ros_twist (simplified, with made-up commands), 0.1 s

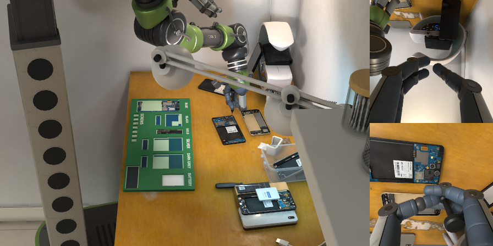R 451 -21 47, 0 12 -99, -13 98 12, 0, tips 0 4 125, 12 -2 128, -12 3 128. L 438 165 302, 71 -29 -64, 35 94 -4, 4, tips 0 11 146, 12 -10 147, -12 -10 147. Base. Camera -116 -1398 1054, 23 78 -58, 96 -28 0

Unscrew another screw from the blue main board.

right_twist: {linear: {x: 0.032, y: 0.020, z: -0.002}, angular: {x: 0.07, y: 0.00, z: 2.32}}
right_gripper: {position: 0.000}
right_thumb: {thumb_x: 0.000, thumb_y: 0.000, thumb_z: 0.000}
right_index: {index_x: 0.000, index_y: 0.000, index_z: 0.000}
right_middle: {middle_x: 0.000, middle_y: 0.000, middle_z: 0.000}
left_twist: {linear: {x: 0.000, y: 0.000, z: 0.000}, angular: {x: 0.00, y: 0.00, z: 0.00}}
left_gripper: {position: 0.005}
left_thumb: {thumb_x: 0.000, thumb_y: 0.000, thumb_z: 0.000}
left_index: {index_x: 0.000, index_y: 0.000, index_z: 0.000}
left_middle: {middle_x: 0.000, middle_y: 0.000, middle_z: 0.000}
cmd_vel: {linear: {x: 0.000, y: 0.000}, angular: {z: 0.00}}
